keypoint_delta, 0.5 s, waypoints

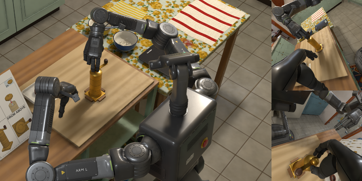R -43 1371 1446, 0 100 1, -13 1 -99, 29, tips 15 25 124, 23 69 125, 6 69 125, -10 40 66, -21 39 59. L -141 1338 1176, 1 100 0, -40 0 -92, 94, tips 15 7 125, 24 -101 125, 6 -102 126, -10 -40 66, -21 -39 59. Base. Camera 1571, 7 72 69, 100 -9 0

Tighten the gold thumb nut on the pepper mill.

R498502499502499477502499527t501517496i499490498m500492498r500500497l500500498 L499500500499501495502501504t500500500i500500501m500500500r500500500l500500499 B500500500
